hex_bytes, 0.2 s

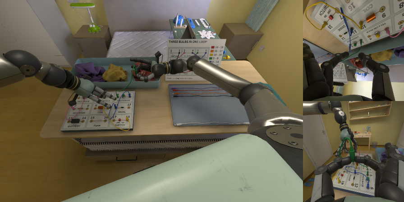R -80 398 457, -97 0 -25, -25 0 97, 5, tips 0 -13 129, 23 82 143, 0 9 130, -23 83 143. L -267 483 395, 32 88 36, -78 4 62, 23, tips 0 21 145, 23 -103 129, 0 -19 146, -23 -100 131. Base. Head -19 54. Camera 685, 0 81 58, 100 0 0

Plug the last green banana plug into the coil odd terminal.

7F46389177FE7F6808FFF80080080080080080080080080080080080071A5FF6A892E816A6AD17800800800800800800800800800800800800800800800800800
